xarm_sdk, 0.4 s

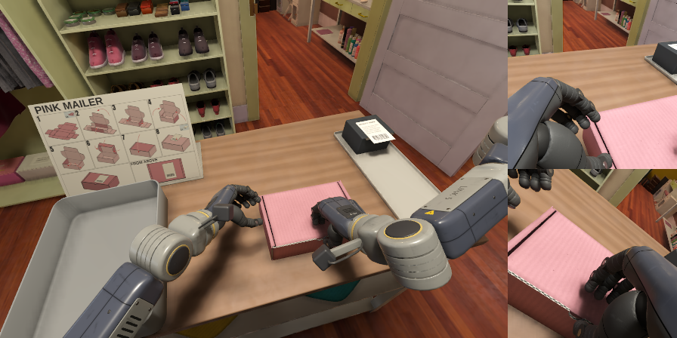R 384 8 95, 14 5 -99, 99 6 14, 34, tips 15 22 124, 21 72 125, 5 70 125, -13 72 121, -28 73 109. L 447 149 130, 6 -70 -71, -99 3 -11, 38, tips 15 -21 125, 21 -73 126, 4 -73 126, -13 -73 121, -28 -75 109. Base. Camera 154 183 584, 68 -8 -73, -18 -98 -5
right.set_servo_cartesian([384.3, 8.3, 94.8, 171.8, -2.3, 94.1])
right.set_gripper_position(298)
right.move_thumb(15.1, 22.3, 124.1)
right.move_index(20.9, 71.6, 124.9)
right.move_middle(4.5, 70.3, 125.4)
right.move_ring(-12.7, 71.9, 121.2)
right.move_little(-27.5, 72.6, 108.9)
left.set_servo_cartesian([446.6, 149.3, 129.6, -171.3, -43.8, -97.9])
left.set_gripper_position(334)
left.move_thumb(14.6, -20.6, 124.7)
left.move_index(21.2, -73.2, 125.8)
left.move_middle(4.3, -73.4, 125.5)
left.move_ring(-12.7, -73.2, 121.5)
left.move_little(-27.8, -74.9, 109.1)
base.move(0.0, 0.0, 0.0)

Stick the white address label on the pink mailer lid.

right.set_servo_cartesian([390.9, -13.3, 127.3, 170.9, 2.1, 108.6])
right.set_gripper_position(222)
right.move_thumb(15.1, 26.3, 124.1)
right.move_index(20.9, 67.2, 124.9)
right.move_middle(3.5, 66.9, 124.6)
right.move_ring(-12.7, 66.9, 121.2)
right.move_little(-27.6, 68.6, 108.9)
left.set_servo_cartesian([453.4, 145.8, 132.8, -168.1, -36.8, -111.2])
left.set_gripper_position(165)
left.move_thumb(15.8, -36.4, 121.2)
left.move_index(21.2, -63.0, 124.0)
left.move_middle(4.3, -67.2, 124.0)
left.move_ring(-12.7, -68.2, 121.4)
left.move_little(-27.8, -69.9, 109.1)
